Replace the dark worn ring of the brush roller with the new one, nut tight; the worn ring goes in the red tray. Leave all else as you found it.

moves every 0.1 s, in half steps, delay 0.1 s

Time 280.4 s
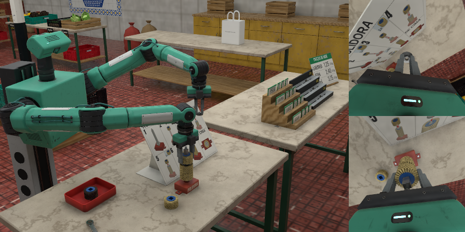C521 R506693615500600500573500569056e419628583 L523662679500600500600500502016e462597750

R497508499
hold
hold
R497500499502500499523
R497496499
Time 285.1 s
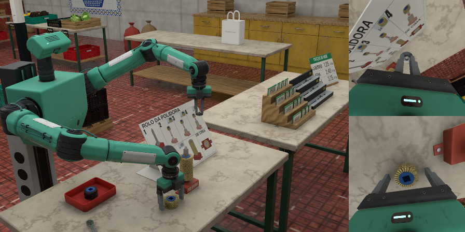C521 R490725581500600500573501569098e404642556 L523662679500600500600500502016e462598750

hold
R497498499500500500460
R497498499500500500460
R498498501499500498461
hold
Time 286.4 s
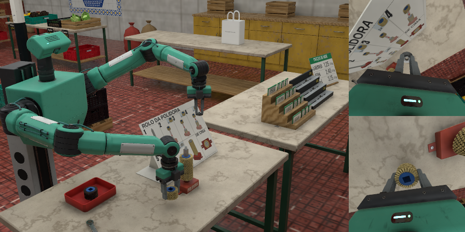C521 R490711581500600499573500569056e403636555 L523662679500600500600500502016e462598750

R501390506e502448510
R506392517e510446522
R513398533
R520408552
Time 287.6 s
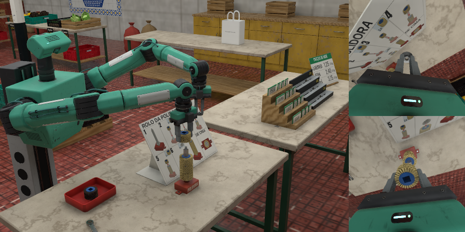C521 R506665614500600499573501569056e416615583 L523662679500600500600500502016e462597750

R501534506
R497536499
R497526499
hold
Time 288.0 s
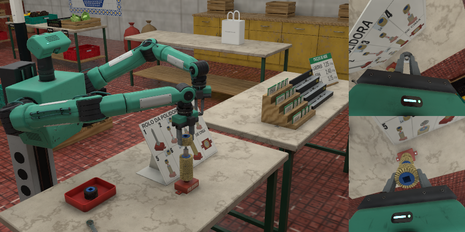C521 R506672615500600500573500569056e418618585 L523662679500600500600500502016e462597750

R496500500
hold
hold
hold
hold
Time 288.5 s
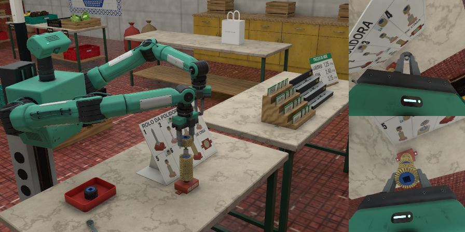C521 R506672615500600500573500569056e418619585 L523662679500600500600500502016e462597750

R496498497
hold
hold
R495498498
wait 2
R497502499
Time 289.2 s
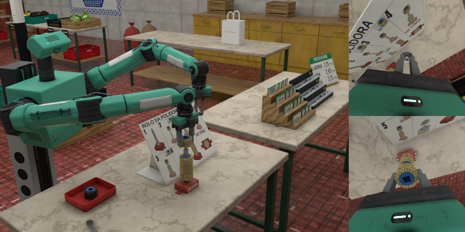C521 R506673615500600500573500569056e418619584 L523662679500600500600500502016e462597750

R497508499
R496510497500498500500
R496508497
R495508498
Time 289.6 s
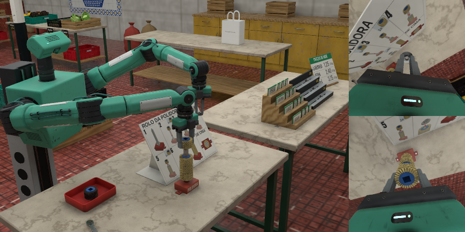C521 R506674615500600500572500569056e418620584 L523662679500600500600500502016e462597750

R496508500
R497508499
R497508499
R496510500
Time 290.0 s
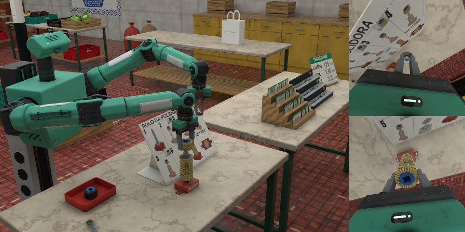C521 R506677615500600500572500569056e418621584 L523662679500600500600500502016e462597750

R496510500
R497508499
R497508499
R496508500
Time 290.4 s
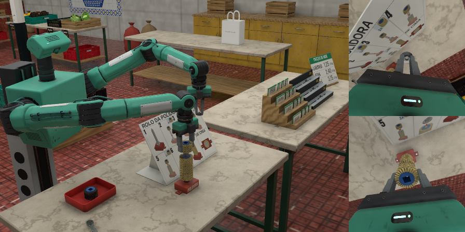C521 R506679615500600500572500569056e418622584 L523662679500600500600500502016e462597750

R495508498
R496504497
hold
hold
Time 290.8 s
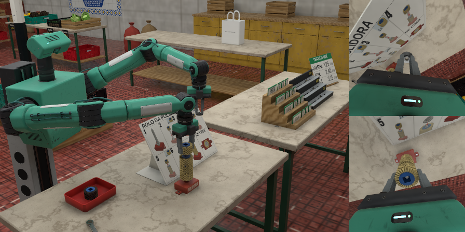C521 R506681615500600500572500569056e418623583 L523662679500600500600500502016e462597750

hold
R496510500
R496520500
R497524499
R496518497
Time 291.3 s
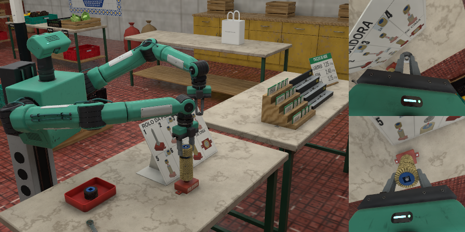C521 R506683615500600500572500569056e418624583 L523662679500600500600500502016e462597750

hold
hold
hold
R496500500500500500523
R496496500
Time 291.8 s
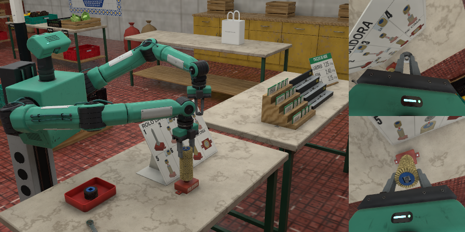C521 R506685615500600500572500569056e418625583 L523662679500600500600500502016e462597750

R497478499
R497456499 L496496495
R496432497 L491498480
R494418492e495460513 L485500458
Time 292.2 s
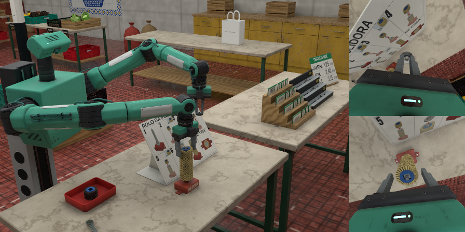C521 R506682615500600500572500569079e418623583 L523662679500600500600500502016e462597749

R487420468 L479502432500498500500
R481428445 L474502411
R477434427 L470504397502498499500
R474436421 L469506395500498500500
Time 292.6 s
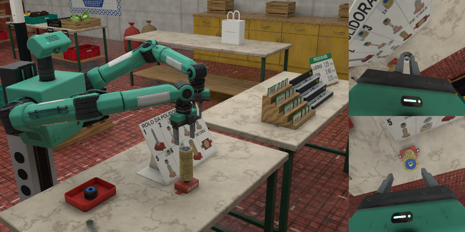C521 R505666609500600499572500569079e415615581 L519662666500600500600500503016e463598740

R474434420 L468504398499496498500
R474434421 L468504398
R474434421 L468504398499498498500
R474436420 L470506397498498501500
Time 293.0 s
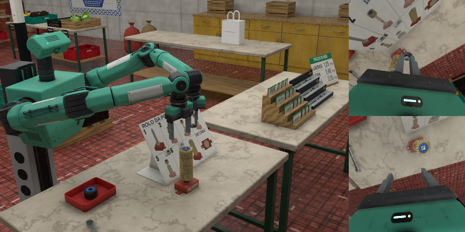C521 R500652593500600500572500569079e409609573 L513664645500600500600500505016e462599722

R474434421 L471506399498498501500
R474436421 L471506405500496500500
R476436425 L474510426
R477442431 L482516451
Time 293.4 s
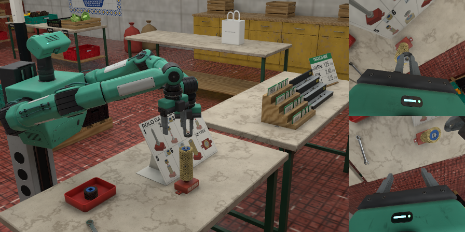C521 R495639576500600500572500569079e404604568 L508665623499600500600501507016e459604703

R482454451 L492524477
R487470468 L497526495
R493484485 L499518503
hold
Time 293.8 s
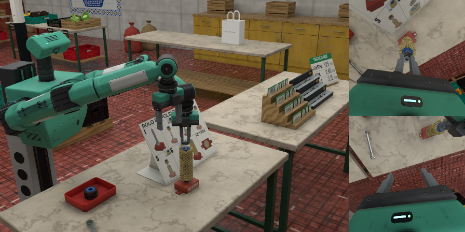C521 R492630564500600500572500569079e402601568 L506670616500600500600500508016e458608696

hold
hold
hold
hold
R499500507 L499498507
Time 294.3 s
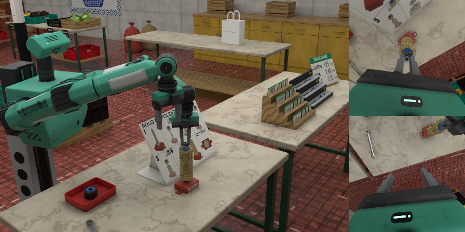C521 R492629563500600500572500569079e402600568 L506671616500600500600500507016e458608696

hold
R496498506 L499498507
hold
hold
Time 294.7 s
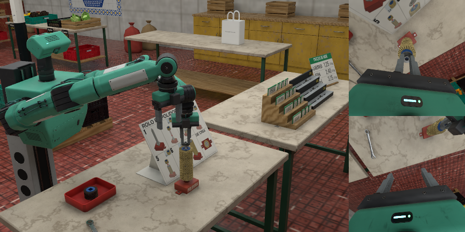C521 R492629564500600500572500569079e402600568 L506671617500600500600500507016e459608697

L498498501
L498502501
L498506501499500498500
L499508503
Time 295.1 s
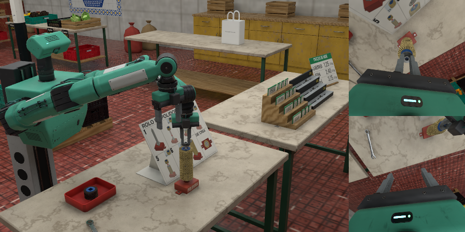C521 R492629563500600500572500569079e402600568 L506672616500600500600500507016e459608697

L497508504
L497508504
L497508504
L499506503
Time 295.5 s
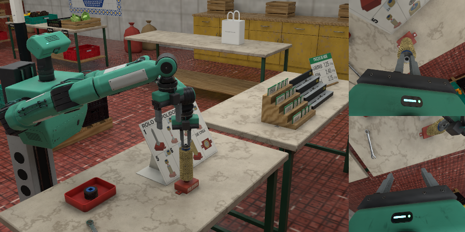C521 R492629563500600500572500569079e402600568 L506674617500600500600500508016e459609697

L497498504
hold
hold
hold
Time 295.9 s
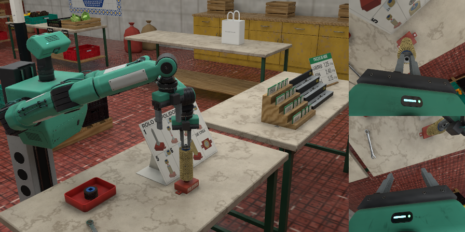C521 R492629563500600500572500569079e402600568 L506674617500600500600500508016e459609697

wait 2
L498498501500522500500
L496500502500550500500
L496500502500578500500
L496500502501596502500
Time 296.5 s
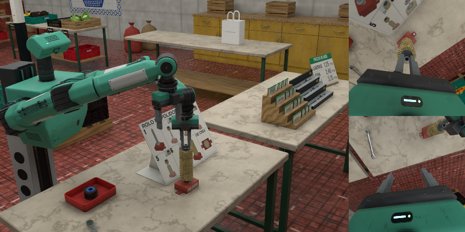C521 R492629564500600500572500569079e402600568 L506674617500600500600500491016e459610698

L496500502501604502500
L496500502501606502500
L495500503501608502500
L495500503501608502500
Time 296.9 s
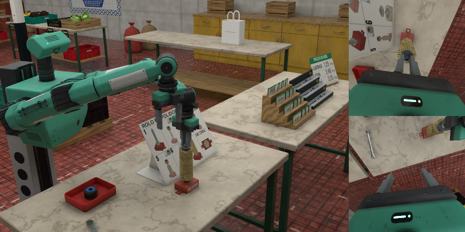C521 R492629564500600500572500569079e402600568 L506674616500600500569500428016e461612698

L495500503501608502500
L495500504501608502500
L495500504501608502500
L494500505501608502500
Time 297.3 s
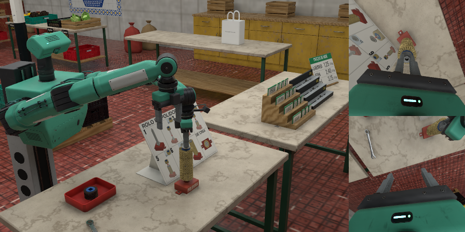C521 R492629563500600500572500569079e402600568 L506674616500600499499499400016e462615699

L494500505503608501500
L494500505503608501500
L494500505501608502500e498512492
L494500507501606502500
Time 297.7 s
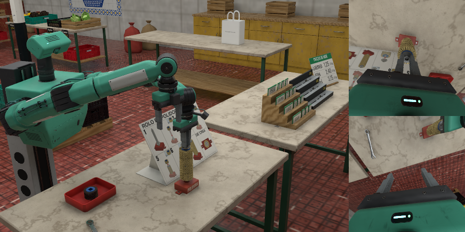C521 R492629563500600500572500569079e402600568 L506674616500600499429500430016e463617699

L494500507502606499500
L496500506501608502500
L496500506503608501500
L496500506502608499500
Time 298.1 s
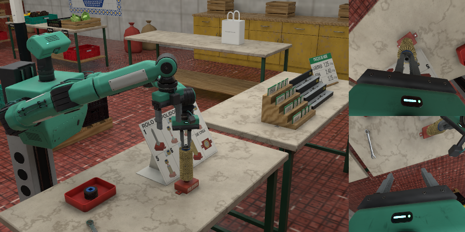C521 R492629563500600500572500569079e402600568 L506674616500600499400500499016e463618700

L496500506501608502500
L497500508501608502500
L499500507500608500500
L498500505503606501500
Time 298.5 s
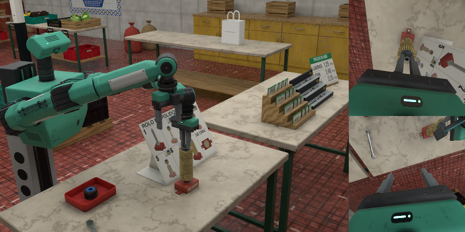C521 R492629563500600500572500569079e402600568 L506674616500600499428501569016e464620700

L498500505503606501500
L498500505500608500500
L498500505500606500500
L500500504501598502500
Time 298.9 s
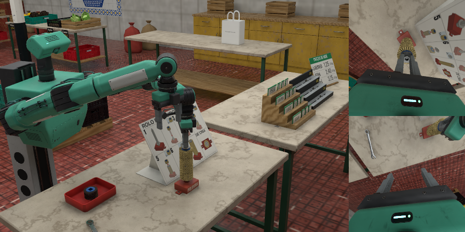C521 R492629563500600500572500569079e402600568 L506674616500600499497501600016e464622700

L500496504500564500500
L499492503500526500500
hold
hold
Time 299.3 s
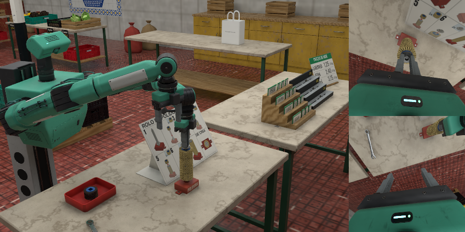C521 R492629563500600500572500569079e402600568 L506674616500600500544500590016e464623700

L499494503500496500511
L499496503500488500500
L497498504500464500500e496496491
L497500504499434498500
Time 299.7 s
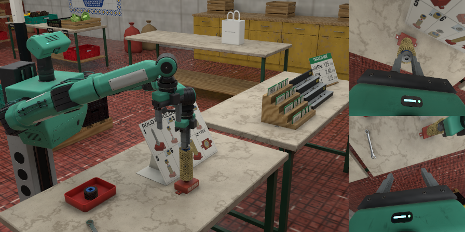C521 R492629564500600500572500569079e402600568 L506674616499600500541500591027e464623700

L499498503499406498500
L499500503500388500500
L498500501500378500500
L496498502500376500500
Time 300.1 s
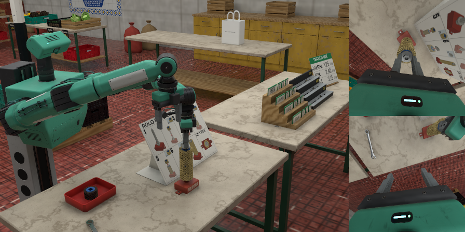C521 R492629564500600500572500569079e402600568 L506674616500600500480500598027e464621700

L496498502500376500500
L497498504500376500500
L499498503499376498500
L499498503499378498500e494490492
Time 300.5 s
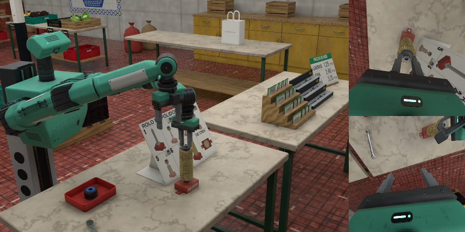C521 R492629563500600500572500569079e402600568 L506674616499600500411499545027e463620699

L497498504500378500500
L497498504500376500500
L496498502500376500500
L496498502499376498500
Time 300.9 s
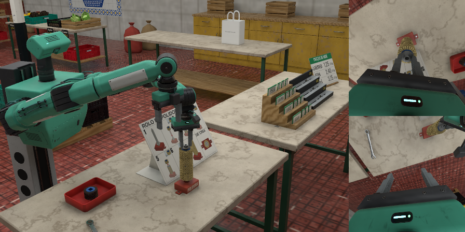C521 R492629563500600500572500569079e402601568 L506674616500600500409499459027e463618699

L499498503501376497500
L499498503500378500500
L496498502500378500500
L497498504500376500500e492490488
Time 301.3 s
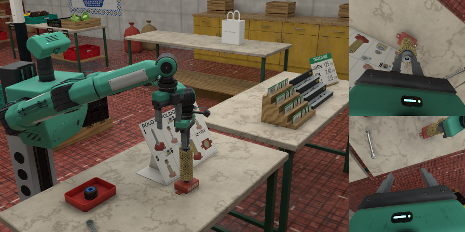C521 R492629563500600500572500569079e402600568 L506674616500600500475500403027e462616699

L497498504499376498500
L499496503499378498500
L496498502500378500500
L499498503500376500500
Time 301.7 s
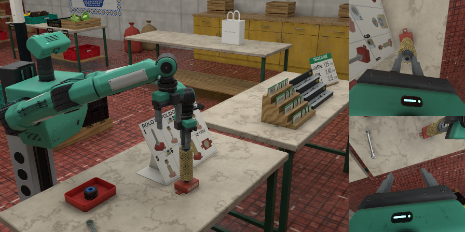C521 R492629563500600500572500569079e402600568 L506674616500600500551500414027e461612698

L499498503500376500500
L499498503500384500500
L496498502500426500500
hold
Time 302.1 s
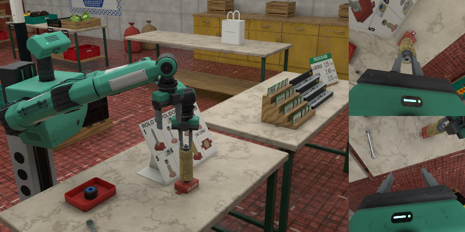C521 R492629563500600500572500569079e402600568 L506675616500600500600500495027e460610697

L497498504500496500500
hold
hold
L499498503499504498473
L499498503499510498500
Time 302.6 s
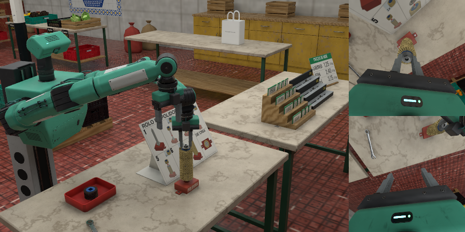C521 R492629563500600500572500569079e402600568 L506675616500600500600500508027e459610697

L496498502500528500500
L497498504500550500500
L497498504500578500500
L497498504501600502500
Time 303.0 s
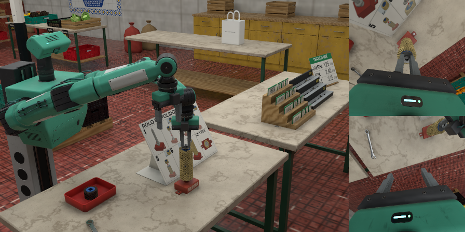C521 R492629563500600500572500569079e402600568 L506675616500600500599500488016e460611698

L497498504501612502500
L496498502501616502500
L496498502501616502500
L495498504501614502500e501514493
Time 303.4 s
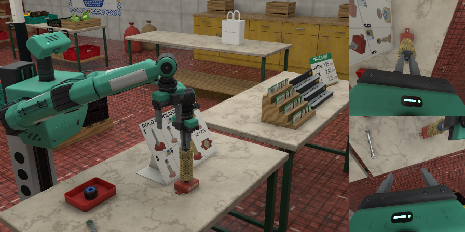C521 R492629563500600500572500569079e402600568 L506675616500600500562500422016e461613698

L495498504501614502500
L495498504501614502500
L495498504501616502500
L495498504501616502500
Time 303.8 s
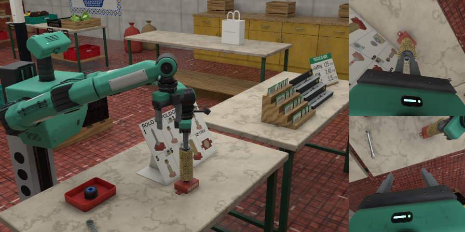C521 R492629563500600500572500569079e402600568 L506675616500600500485500401016e462615699

L495498504501614502500
L495498504501614502500
L495498504500614500500
L495498504502616499500
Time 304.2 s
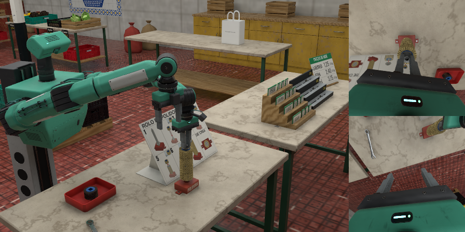C521 R492629563500600500572500569079e402600568 L506675616500600499416500445016e463618700

L496498506503616501500
L496498506501614502500
L496498506500614500500
L496498506500614500500
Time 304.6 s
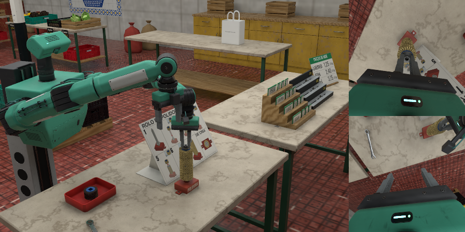C521 R492629563500600500572500569079e402600568 L506675616500600499403500525016e463620700

L498498505503616501500e495510489
L498498505503616501500
L498496505500614500500
L498496505500614500500
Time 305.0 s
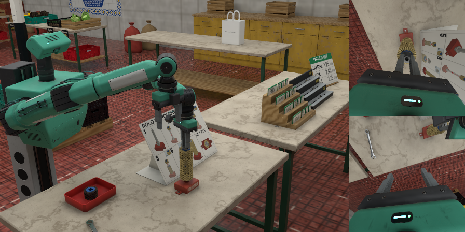C521 R492629563500600500572500569079e402600568 L506675616500600499454500589016e464621700

L498496505502614499500
L498496505500608500500
L497496504500568500500
L497496504502526499500
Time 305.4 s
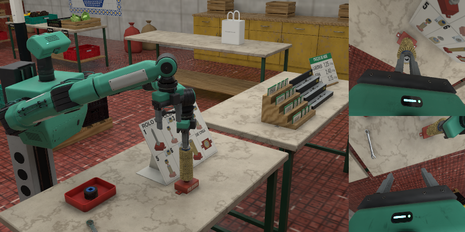C521 R492629563500600500572500569079e402600568 L506675616500600499532501595016e464623701

hold
hold
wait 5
L497494504500498500511
L497494504500490500500
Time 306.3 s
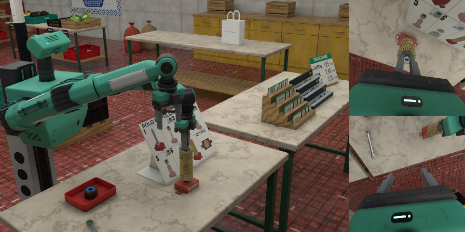C521 R492629563500600500572500569079e402600568 L506675616500600499543500590016e464623700

L497496504502464499500
L497500504502434499500
L499500503500406500500
L499498503500388500500e494496492
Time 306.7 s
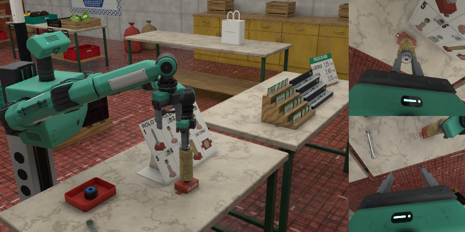C521 R492629564500600500572500569079e402600568 L506674616500600500519500598027e464623700

L499498503500380500500
L496498502499376498500
L496498502499376498500
L497498504499376498500
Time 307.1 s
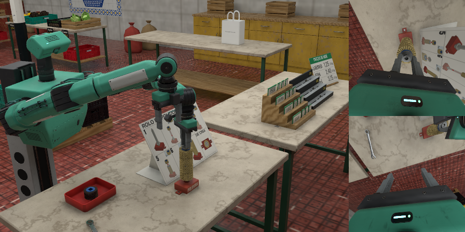C521 R492629563500600500572500569079e402600568 L506674616500600500439500579027e464621700

L499498503500378500500e493494490
L499498503500378500500
L496496502499376498500
L496498502499376498500
